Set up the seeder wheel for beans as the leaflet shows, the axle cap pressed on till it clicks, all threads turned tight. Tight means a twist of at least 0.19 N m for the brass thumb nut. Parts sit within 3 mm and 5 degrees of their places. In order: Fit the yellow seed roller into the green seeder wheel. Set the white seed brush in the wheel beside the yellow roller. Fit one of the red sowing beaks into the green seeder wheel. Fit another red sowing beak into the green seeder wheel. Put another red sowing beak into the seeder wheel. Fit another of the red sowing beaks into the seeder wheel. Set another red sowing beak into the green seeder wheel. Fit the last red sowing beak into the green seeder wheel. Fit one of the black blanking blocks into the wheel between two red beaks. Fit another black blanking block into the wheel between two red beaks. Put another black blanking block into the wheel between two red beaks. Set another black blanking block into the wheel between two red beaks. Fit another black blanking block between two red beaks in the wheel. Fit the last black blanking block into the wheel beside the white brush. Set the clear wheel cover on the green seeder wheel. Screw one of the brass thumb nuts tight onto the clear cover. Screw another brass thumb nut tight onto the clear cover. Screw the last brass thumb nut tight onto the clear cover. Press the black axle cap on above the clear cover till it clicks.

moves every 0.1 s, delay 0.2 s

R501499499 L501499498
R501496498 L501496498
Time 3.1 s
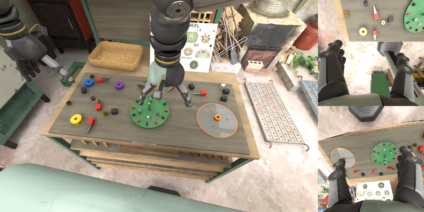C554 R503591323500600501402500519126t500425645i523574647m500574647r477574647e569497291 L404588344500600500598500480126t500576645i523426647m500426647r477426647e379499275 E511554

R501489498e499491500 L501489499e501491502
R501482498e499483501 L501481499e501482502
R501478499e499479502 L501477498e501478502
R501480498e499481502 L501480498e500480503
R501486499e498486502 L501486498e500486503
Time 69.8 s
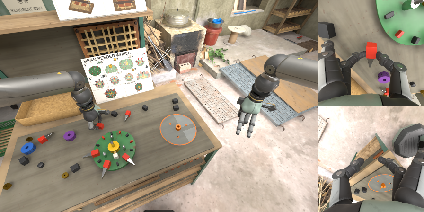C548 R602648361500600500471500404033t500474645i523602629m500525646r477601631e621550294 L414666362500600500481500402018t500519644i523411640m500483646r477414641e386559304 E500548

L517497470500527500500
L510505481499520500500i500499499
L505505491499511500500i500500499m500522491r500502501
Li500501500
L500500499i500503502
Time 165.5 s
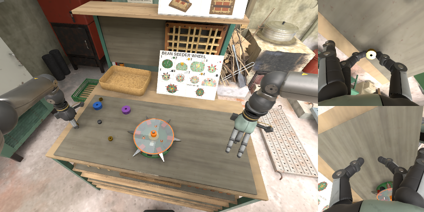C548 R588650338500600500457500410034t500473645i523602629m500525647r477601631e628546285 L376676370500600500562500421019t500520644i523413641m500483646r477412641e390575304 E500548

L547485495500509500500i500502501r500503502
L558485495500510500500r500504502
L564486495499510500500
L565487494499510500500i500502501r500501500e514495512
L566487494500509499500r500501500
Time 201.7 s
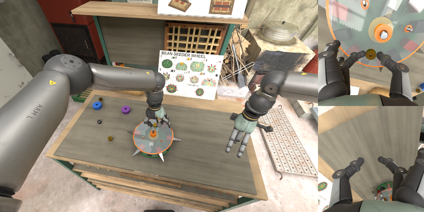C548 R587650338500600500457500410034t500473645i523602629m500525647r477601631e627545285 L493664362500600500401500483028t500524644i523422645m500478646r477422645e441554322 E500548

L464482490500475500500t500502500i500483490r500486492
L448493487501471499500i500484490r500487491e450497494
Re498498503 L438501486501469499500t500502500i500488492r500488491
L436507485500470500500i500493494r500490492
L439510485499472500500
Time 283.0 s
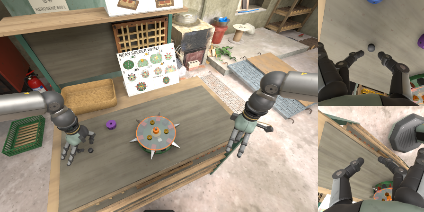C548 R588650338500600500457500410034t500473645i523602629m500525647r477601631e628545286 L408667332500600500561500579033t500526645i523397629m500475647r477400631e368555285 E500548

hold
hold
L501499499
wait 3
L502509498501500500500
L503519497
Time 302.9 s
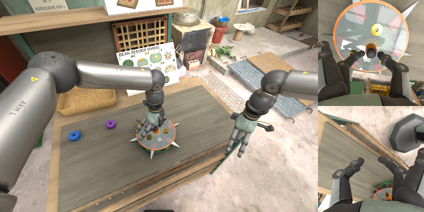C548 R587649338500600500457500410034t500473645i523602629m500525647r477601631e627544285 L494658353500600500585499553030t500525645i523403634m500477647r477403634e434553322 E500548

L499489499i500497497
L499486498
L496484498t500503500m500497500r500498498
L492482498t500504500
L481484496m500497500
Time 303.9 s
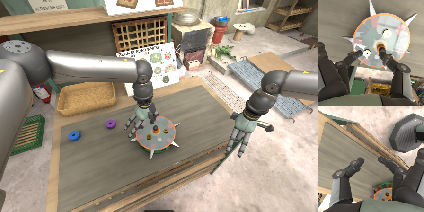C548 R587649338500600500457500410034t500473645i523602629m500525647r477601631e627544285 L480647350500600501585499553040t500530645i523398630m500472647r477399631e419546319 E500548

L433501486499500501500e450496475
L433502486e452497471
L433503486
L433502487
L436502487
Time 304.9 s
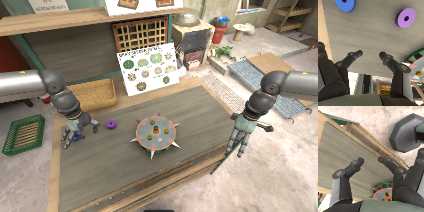C548 R588649338500600500457500410034t500473645i523602629m500525647r477601631e628544286 L411650337500600501585499553040t500530645i523398629m500472647r477399631e368546285 E500548

hold
hold
hold
hold
hold
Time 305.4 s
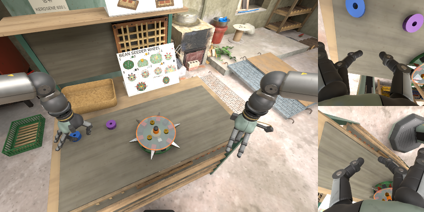C548 R588650338500600500457500410034t500473645i523602629m500525647r477601631e628544286 L407650337500600501585500553040t500530645i523398629m500472647r477399631e367547283 E500548

L501498499
L502498499
hold
hold
hold
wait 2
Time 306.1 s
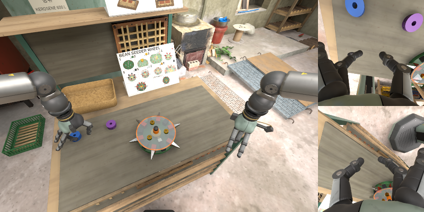C548 R588650338500600500457500410034t500473645i523602629m500525647r477601631e628544286 L407650337500600501585500553040t500530645i523398629m500472647r477399631e367547283 E500548

hold
hold
hold
hold
hold
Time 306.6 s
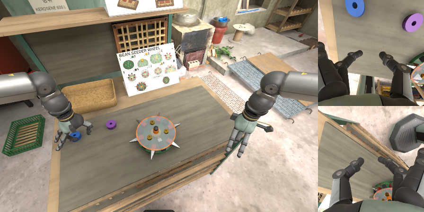C548 R588650338500600500457500410034t500473645i523602629m500525647r477601631e628544286 L407650337500600501585500553040t500530645i523398629m500472647r477399631e367547283 E500548

done
